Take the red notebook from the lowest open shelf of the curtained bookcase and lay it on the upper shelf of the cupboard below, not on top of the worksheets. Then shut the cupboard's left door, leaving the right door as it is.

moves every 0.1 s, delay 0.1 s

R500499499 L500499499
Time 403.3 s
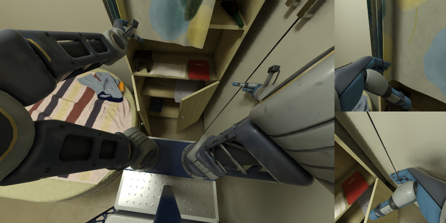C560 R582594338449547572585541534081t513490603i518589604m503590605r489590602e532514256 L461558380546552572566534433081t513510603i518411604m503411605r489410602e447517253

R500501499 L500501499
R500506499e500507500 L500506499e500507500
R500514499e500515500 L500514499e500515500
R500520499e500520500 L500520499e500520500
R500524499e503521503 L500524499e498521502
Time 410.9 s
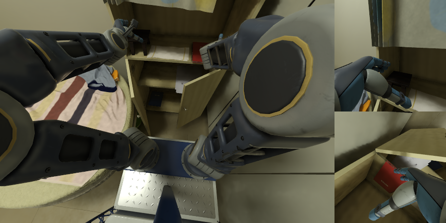C561 R558579382536486592505599513081t513489603i520606595m504623590r487607595e532518267 L462562382546552572566534433081t513510603i518411604m503411605r489410602e449521255

Rm500504496
Rm500503497
R500499500
R501500507
R503500516501501500500
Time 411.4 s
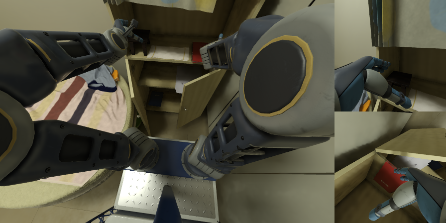C561 R558579383536486592505599513081t513489603i520606595m504629585r487607595e532518268 L462562382546552572566534433081t513510603i518411604m503411605r489410602e449521255

R506501529502502500500
R508502541502502499500
R510502549503503499500e532511549
R510502552503503499500
R511502553503503499500
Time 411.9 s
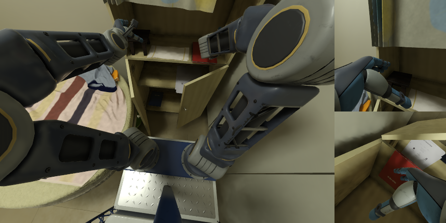C561 R562580403540483590507598516081t513489603i520606595m504629585r487607595e543520286 L462562382546552572566534433081t513510603i518411604m503411605r489410602e449521255

R509503553503502498500
R511503553503503498500
R510502552503503499500
R510503550502503499500
R509504547502502499500
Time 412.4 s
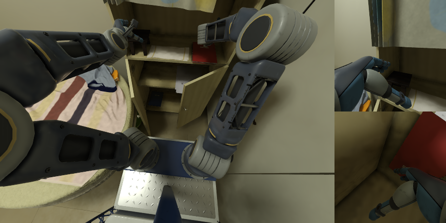C561 R568582432544478587510597520081t513489603i520606595m504629585r487607595e554533312 L462562382546552572566534433081t513510603i518411604m503411605r489410602e449521255

R508506540
R506508533
R504512522
R502515512
R502511502498500501500
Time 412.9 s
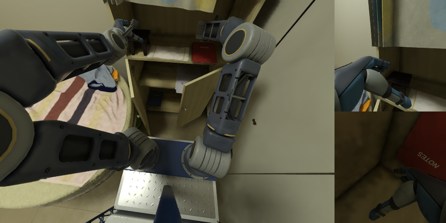C561 R571586450545476586511597521081t513489603i520606595m504629585r487607595e555548329 L462562382546552572566534433081t513510603i518411604m503411605r489410602e449521255

R502507493495500503500
R505503483492500504500
R507501478489500505500m502505495
R507500479489500505500m503508490
R505499484492500504500m504510487
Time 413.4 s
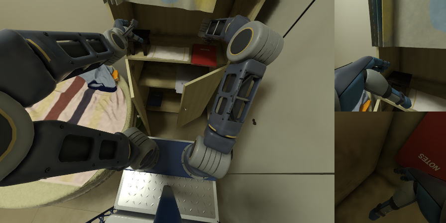C561 R574590445546490588505600509081t513489603i520606595m503627588r487607595e558546326 L462562382546552572566534433081t513510603i518411604m503411605r489410602e449521255

R502500491m504509488
R500501496498500501500m504505492
Rm503505492
Rm501505492
R500502497t500507502i499485508m499488508r502479507
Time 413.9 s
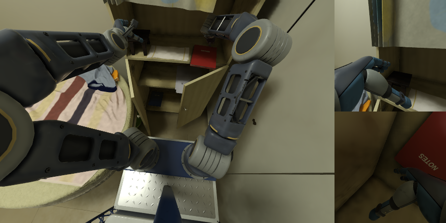C561 R574590442546496588501600504081t513489603i520606595m505626589r487607595e560544324 L462562382546552572566534433081t513510603i518411604m503411605r489410602e449521255

R498500494t500513501i498471510m498452517r502471507
R495498488498500500500t500513501i498470508
R488498477498500501500t500511500i499479503r501484501
R482503466497500501500i500486500m500487500r500486501
R477506458496500502500i500488500m500488500r500487500
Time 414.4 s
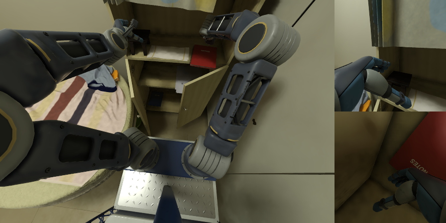C561 R571590435546499589500600501060t513504606i518574605m503579605r490577602e559541320 L462562382546552572566534433081t513510603i518411604m503411605r489410602e449521255

R476508455496500502500t500502498i500494500m500488500r500489500
R475508454495500503500t500505499i500495500m500488500r500495500
R475508453494500503500t500508500m500495500r500498500
R475507453491500505500t500502500i500497500
R476506454488500506500t501517498i500489499m500495499e494486473
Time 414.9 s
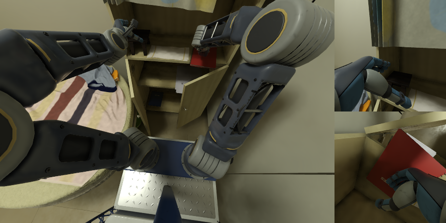C561 R559595413546507588497600493042t513510604i518565605m503565605r490565602e552529304 L462562382546552572566534433081t513510603i518411604m503411605r489410602e449521255

R479503458486500507500t500504500i500498500m500498500
R482502463484501508500t501518497i500491499m500493499
R482503467484500509500t499495501i500506501m500501501
R484506471484500509500m500502500
R491515482485500508500t499491501
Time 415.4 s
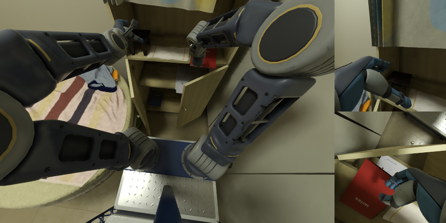C561 R547599391543536583483593468022t513524603i518557605m503560605r490565602e549523292 L462562382546552572566534433081t513510603i518411604m503411605r489410602e448521255

R496524493488500507500
R500526500491500504500
R502523504
R504514507504500498500
R505506508511500495500
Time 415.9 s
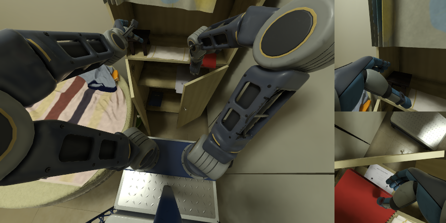C561 R545612388539554574475584452036t512515604i518564606m503564605r490565602e555527299 L462562382546552572566534433081t513510603i518411604m503411605r489410602e448521255

R505501509515500492500
R504501510516500492500
R504501510515500492500
R504501509514500493500
R503500507511500495500
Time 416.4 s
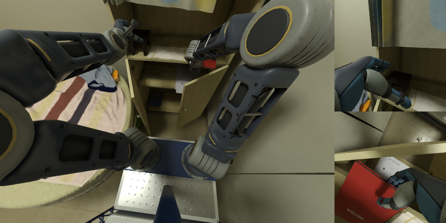C561 R548612393545530584487595473036t512515604i518564606m503564605r490565602e548526300 L462562382546552572566534433081t513510603i518411604m503411605r489410602e449521255

R502500504507500497500
R501499501504500498500
R500499500
hold
hold
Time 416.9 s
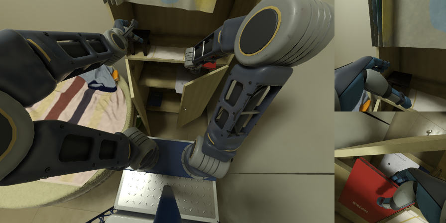C561 R549612396546517587492599485036t512515604i518564606m503564605r490565602e546526301 L462562382546552572566534433081t513510603i518411604m503411605r489410602e449521255

Rt500505500i500494499m500495500r500495500
hold
Rt500505500i500494500r500495500
Rt500504500i500496500m500495500r500495500
Rt500504500i500496500m500496500r500495500
Rt500504500i500495500m500496500r500495500
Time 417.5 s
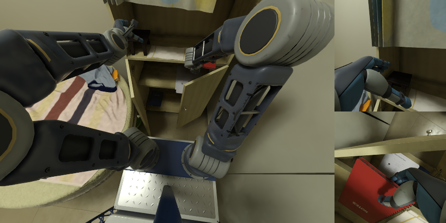C561 R549612396546517587492599485026t512520604i518558605m503559605r490560602e546526301 L462562382546552572566534433081t513510603i518411604m503411605r489410602e448521255

Rt500504500i500496500m500495500r500495500
Rt500504500i500496500r500495500
Rt500504500i500495500m500495500r500495500
Rt500504500m500495500r500495500
Rt500502500i500495500m500495500r500495500
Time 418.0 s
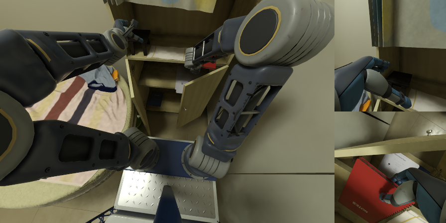C561 R549612396546517587492599485014t513525604i518551605m503552605r490551602e546526301 L462562382546552572566534433081t513510603i518411604m503411605r489410602e448521255

Rt500499500i500499500m500495500r500500499
Rt501509497i500495498m500498499r500498499
Rt503527489i499487494m500494497r501496498
Rt506539478i499478489m501490494
Rt506541474i498477487m501488493r501494498
Rt506540475i499476487m501487493
hold
R500499499
